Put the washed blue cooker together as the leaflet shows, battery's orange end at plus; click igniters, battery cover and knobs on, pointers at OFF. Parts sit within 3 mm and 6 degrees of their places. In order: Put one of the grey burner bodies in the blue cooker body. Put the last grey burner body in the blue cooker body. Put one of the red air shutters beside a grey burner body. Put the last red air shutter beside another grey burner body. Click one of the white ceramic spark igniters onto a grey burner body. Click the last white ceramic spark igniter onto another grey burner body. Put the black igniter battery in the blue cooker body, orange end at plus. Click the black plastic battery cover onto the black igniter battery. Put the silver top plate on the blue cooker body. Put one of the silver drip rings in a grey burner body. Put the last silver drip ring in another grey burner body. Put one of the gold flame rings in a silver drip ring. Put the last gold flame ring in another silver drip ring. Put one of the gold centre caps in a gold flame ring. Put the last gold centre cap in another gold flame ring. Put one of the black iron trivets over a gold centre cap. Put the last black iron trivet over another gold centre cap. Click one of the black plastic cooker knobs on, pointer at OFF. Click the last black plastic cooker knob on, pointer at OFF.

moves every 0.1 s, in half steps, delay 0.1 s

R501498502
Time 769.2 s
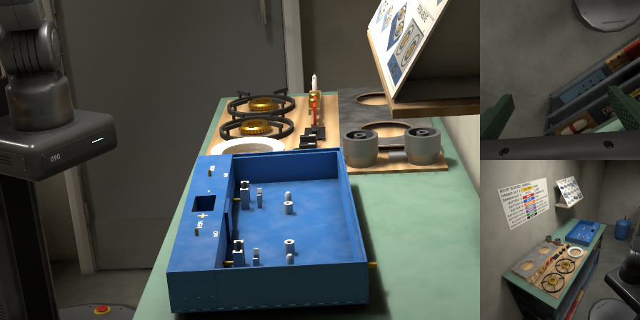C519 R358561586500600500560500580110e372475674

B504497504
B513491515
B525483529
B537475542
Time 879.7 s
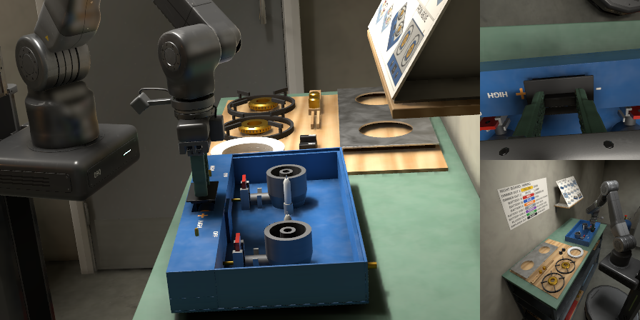C519 R470620559500600500505500600035e438495615

R499506503
R498506501
R498506501
R499506503
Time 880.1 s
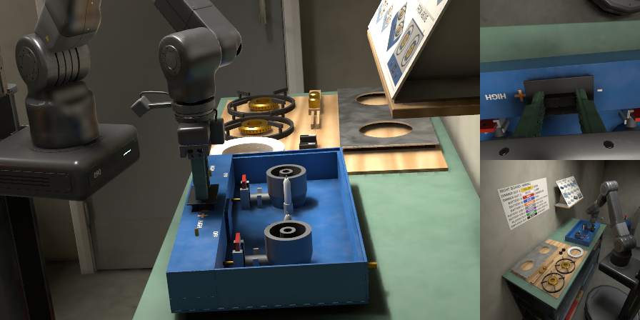C519 R470622559500600500505500600035e438496615

R499506503
R499504503
R498504501
R499504503
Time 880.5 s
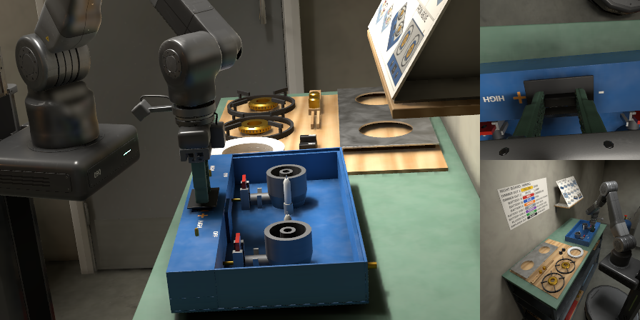C519 R470623559500600500505500600035e439496614

R499504503
hold
hold
hold
R499504503
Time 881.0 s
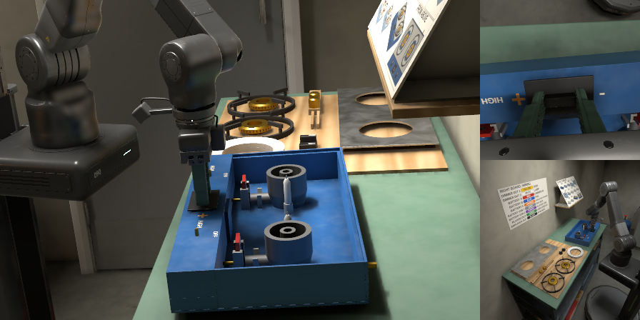C519 R470624559500600500505500600035e439497614

R499508503
R498512501
R498516501
R499512503
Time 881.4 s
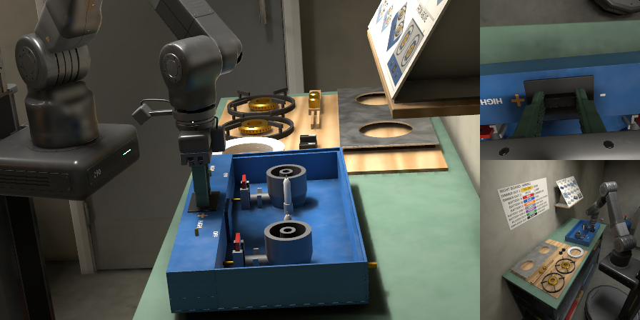C519 R470625559500600500505500600035e440497613

R499506503
R499500503
R499494503
R499492503
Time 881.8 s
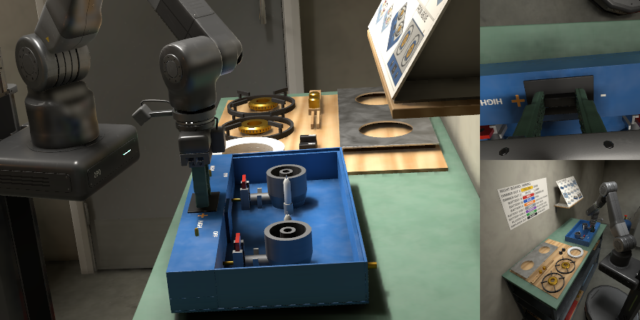C519 R470625559500600500505500600035e440498613

hold
hold
R499498503
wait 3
R499498503500500500510
R499498503500500500509
hold
hold
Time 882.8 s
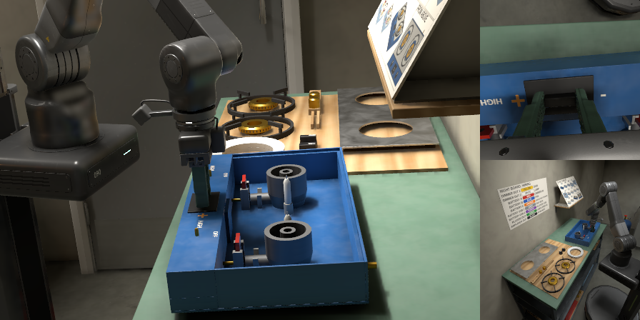C519 R470625559500600500505500600036e440497613

hold
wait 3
R499484503
R500472504
R510468515
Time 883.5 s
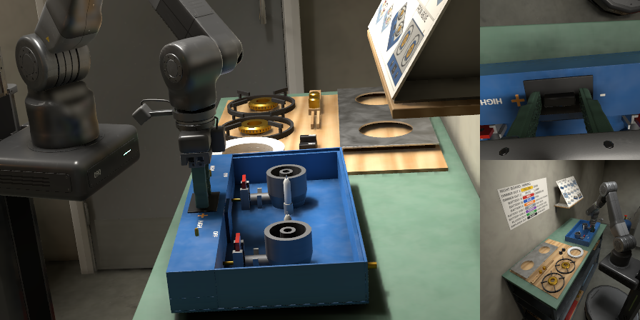C519 R470624559500600500505500600044e439497614

R521474530500500500540
R541480551500500500540
R555484571500500500540
R566488583500502500540
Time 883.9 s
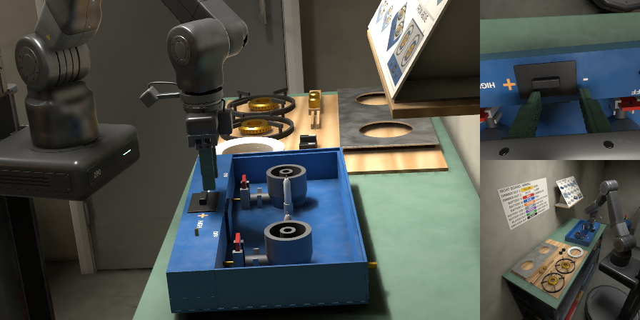C519 R475619565500600500505500600044e439494619

R569490589500502500530
R571494590
R570496588
R570498588500502500500
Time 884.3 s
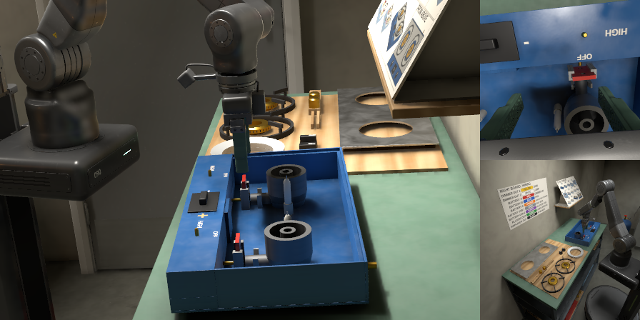C519 R490617583500600500506500600088e445492630

R570498588
R570498588
R570498586
R570500586501502497500
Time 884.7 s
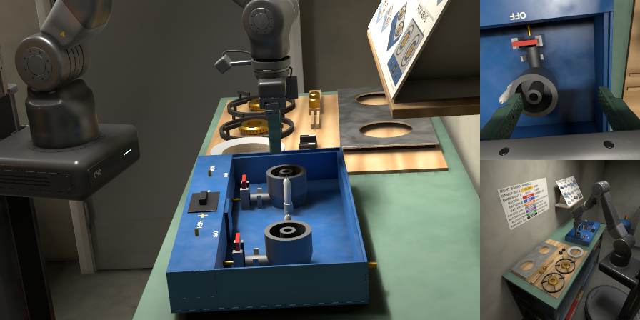C519 R505617602499600499507501600088e451493640

R570500586
R570500586
R570500588
R570500588502502499500
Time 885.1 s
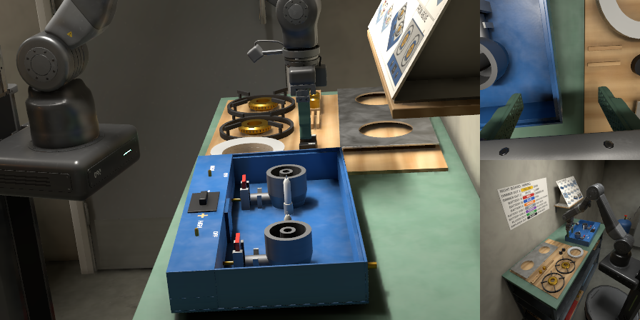C519 R520617620500600500508500600088e458496649

R570502586
R570504586
R570506586
R570508586500502500500
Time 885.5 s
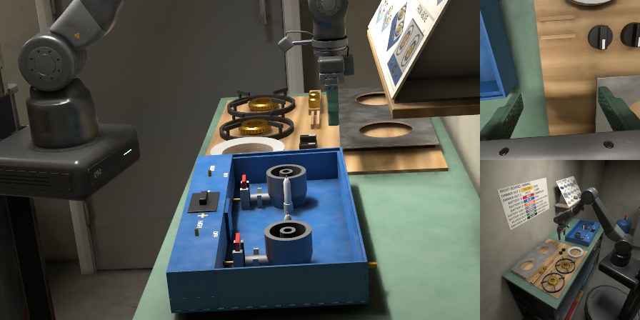C519 R536617639500600500508500600088e465502659

R569510584
R569516584
R568520582
R567528581
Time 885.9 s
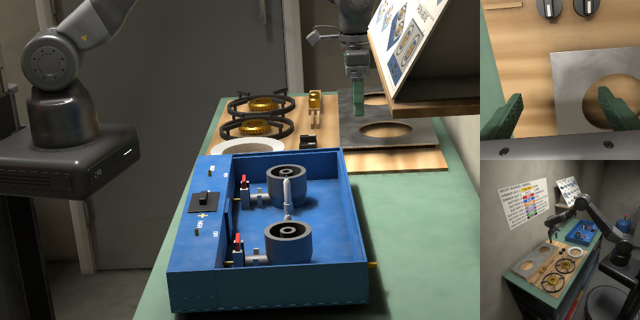C519 R551620657499600500509501600088e474511668

R562536576501502497500
R552546564
R537550547
R520544526
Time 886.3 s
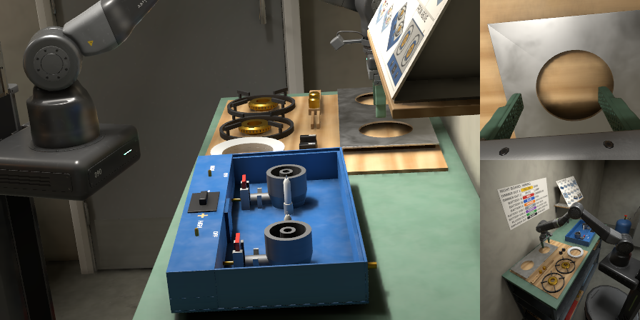C519 R564628673500600500510500599088e483524677

R508532512
R501514502
hold
hold
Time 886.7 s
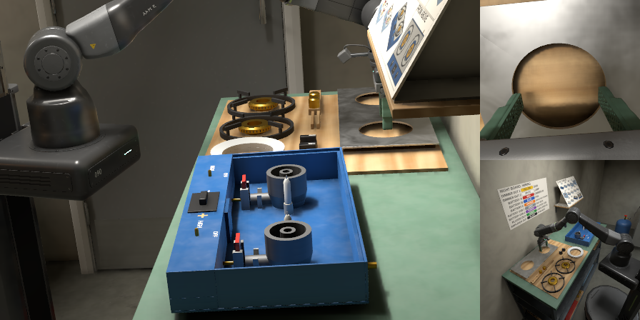C519 R567635677500600500510500599088e486531680

hold
hold
R496498497
R497498495
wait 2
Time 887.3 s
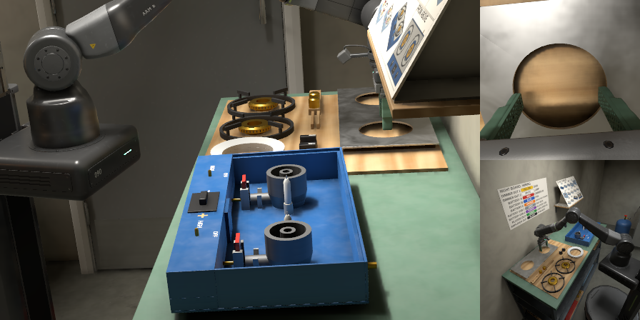C519 R567635677500600500510500599088e486531679

hold
R496508502
R496518502
R496524502
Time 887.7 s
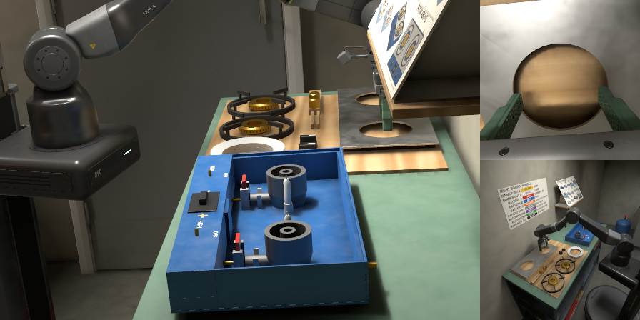C519 R567637677500600500510500599088e486531679

R497520499500502500522
R497512499
R497504499500500500500
R497500499
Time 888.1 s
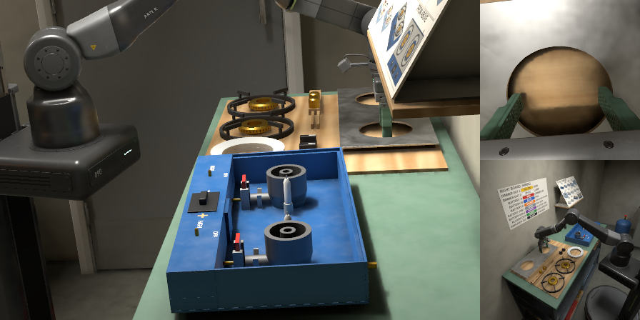C519 R567641677500600500511500599088e487534680

hold
hold
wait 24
R498488501506500499500
R498474501513500498500
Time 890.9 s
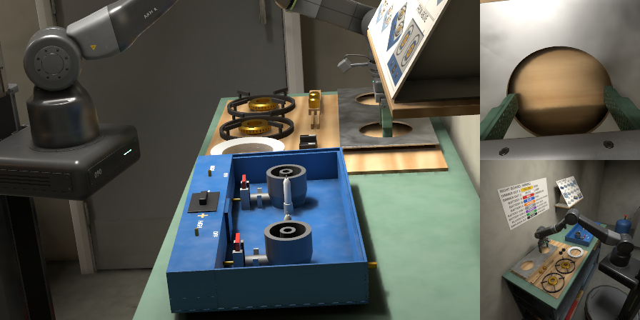C519 R567641677500600500511500599100e487534680

R494454496513500498500
R485440487
R471438472506500499500
R457440454
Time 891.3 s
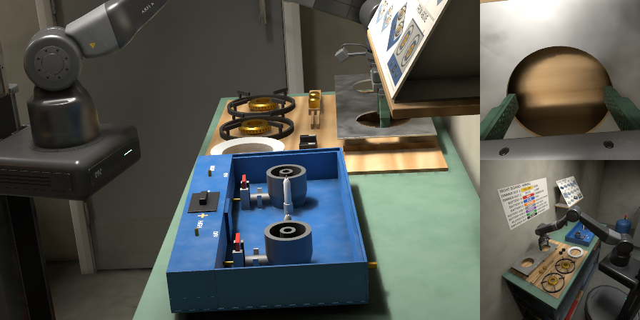C519 R565633675500600503511497599100e485528678

R443446435508500498500
R432454422
R430464414506500499500
R432472413
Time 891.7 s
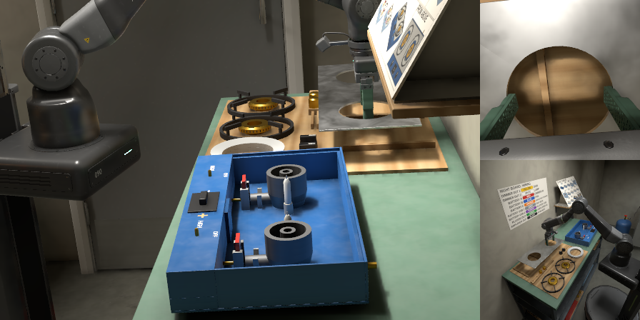C519 R553624661501600504510496599100e477514670

R433478410
R434480408506500499500
R438482406
R441484404
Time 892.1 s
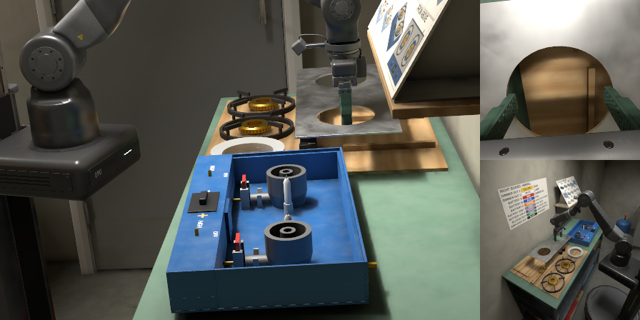C519 R539620641501600504508496600100e469505660

R442488401
R444490401504500500500
R449492398
R452492399506500499500
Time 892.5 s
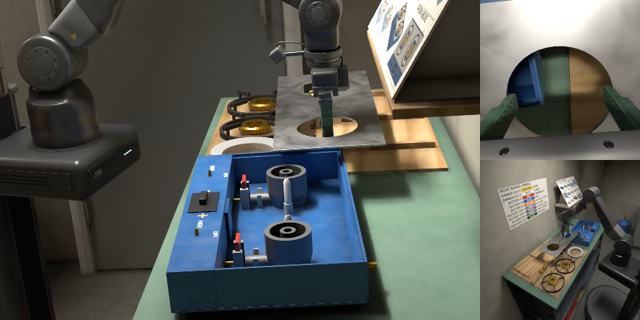C519 R528619620501600504508496600100e463501649

R456492397
R457494396
R461496394
R465496394504502498500
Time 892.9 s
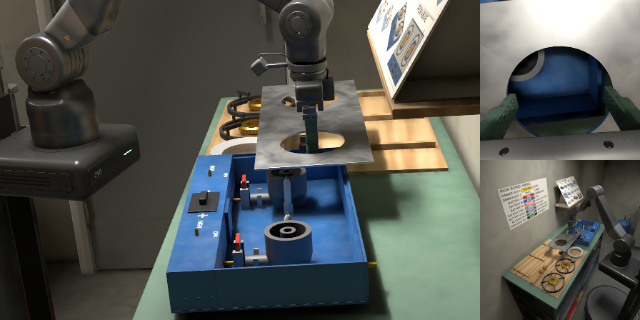C519 R519619597501600504507496600100e459500637

R467496393504500498500
R470496394
R473496393
R477498391
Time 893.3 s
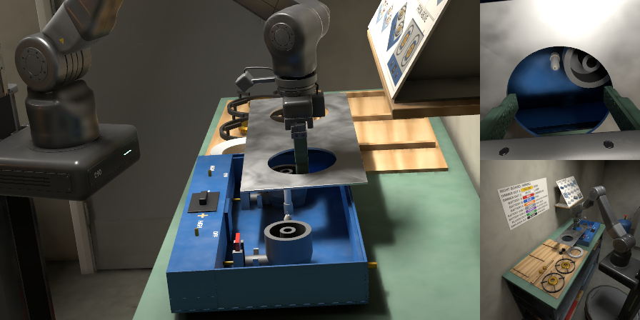C519 R513619574502600504506496600100e457504625

R481498391
R482498393505500497500
R487498393
R489500392
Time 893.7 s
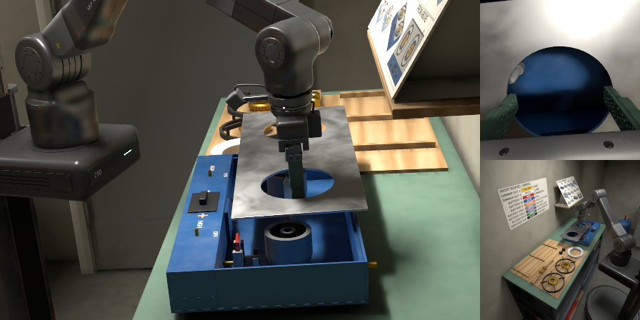C519 R509620550502600505505495600100e457512611

R493504401
R495508413
R497508439502500499500
R498506465
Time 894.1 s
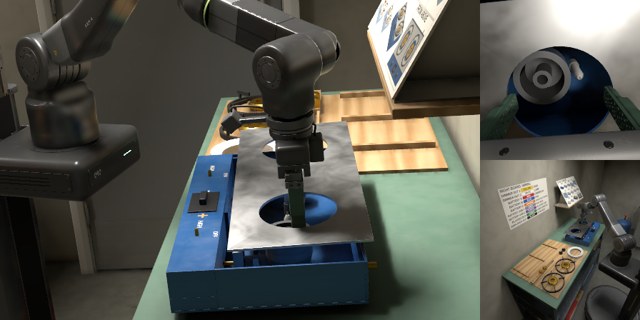C519 R508622529503600505505495600100e458525598

R501500488
hold
R498492505
hold
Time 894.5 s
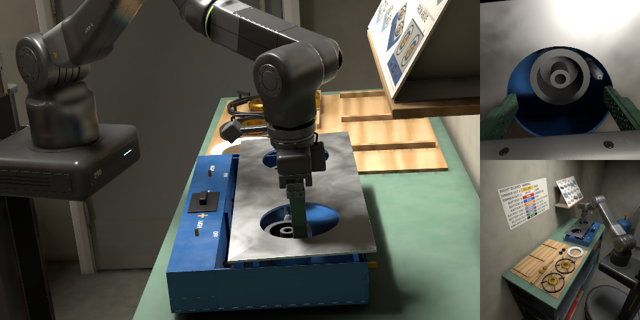C519 R508623526503600503505497600100e458529595

hold
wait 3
R497496508
R497500508508500498500
R497504508
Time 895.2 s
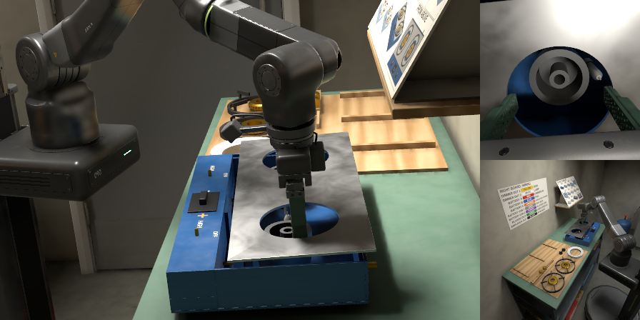C519 R508624526503600503505497600100e458529595

R496504506
R498504505
R498502505504500500500
R498500505
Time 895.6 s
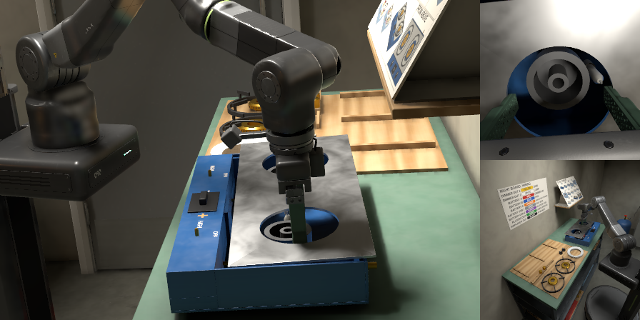C519 R508626526503600504505496600100e458530595

R498498505504500498500
R498496505504500498500
R498496505503500501500
R498496505
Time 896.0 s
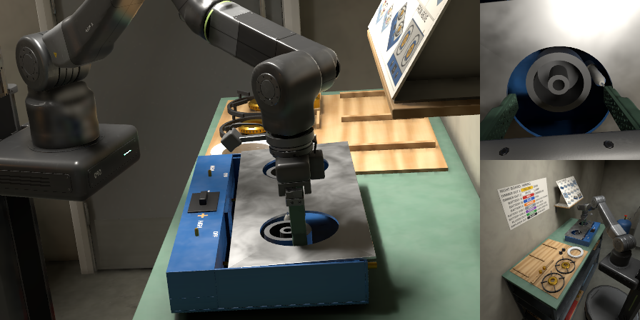C519 R508627526503600501505499600100e459529596

R498498505504500500500
R497498504504502498500
R499498503502502499500
hold
